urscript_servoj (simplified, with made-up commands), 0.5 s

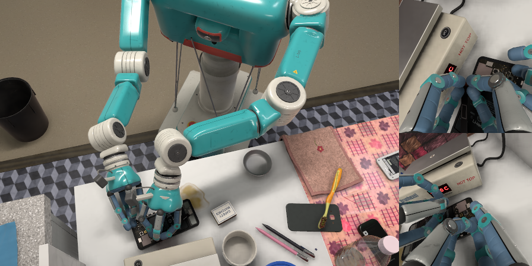R joints 78 -7 13 50 27 -49 129, 767 57 784, 68 63 -37, -3 -47 -88, 0, tips 0 12 114, 18 0 131, 0 17 131, -18 0 131. L joints 99 26 -66 51 -134 69 -24, 777 124 788, 71 10 -70, 22 -97 8, 9, tips 0 11 121, 9 0 120, 0 -12 121, -12 0 122. Torso joints 187. Camera 914 276 1579, -46 -18 -87, -38 93 1
right: servoj([1.3538, -0.1174, 0.2215, 0.8806, 0.4710, -0.8555, 2.2454])
right: rq_move(255)
right: set_thumb([0.000, 0.012, 0.114])
right: set_index([0.018, 0.000, 0.131])
right: set_middle([0.000, 0.017, 0.131])
right: set_ring([-0.018, 0.000, 0.131])
left: servoj([1.7248, 0.4468, -1.1436, 0.8961, -2.3416, 1.2031, -0.4222])
left: rq_move(237)
left: set_thumb([0.000, 0.011, 0.121])
left: set_index([0.009, 0.000, 0.120])
left: set_middle([0.000, -0.012, 0.121])
left: set_ring([-0.012, 0.000, 0.122])
set_torso([0.187])

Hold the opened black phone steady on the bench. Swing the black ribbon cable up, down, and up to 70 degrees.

right: servoj([1.3537, -0.1177, 0.2224, 0.8719, 0.4725, -0.8549, 2.2442])
right: set_thumb([0.000, 0.018, 0.107])
right: set_middle([0.000, 0.021, 0.131])
left: servoj([1.7295, 0.5465, -1.1262, 1.1681, -2.4886, 1.3920, 0.0083])
left: rq_move(242)
left: set_middle([0.000, -0.009, 0.120])
left: set_ring([-0.007, 0.000, 0.120])
